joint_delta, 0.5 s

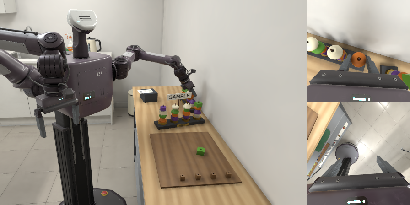R joints 9 137 19 129 -74 53 141, 331 -294 318, 0 0 -100, 0 -100 0, 110. L joints 79 123 -88 96 -52 -13 -60, 265 759 135, 30 49 -82, 85 -53 0, 46. Torso joints 729. Base. Camera 994 -640 702, -57 73 -38, 78 62 3

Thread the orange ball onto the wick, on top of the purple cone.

R499501501499500501500500 L504491444495553493497490 B500500500
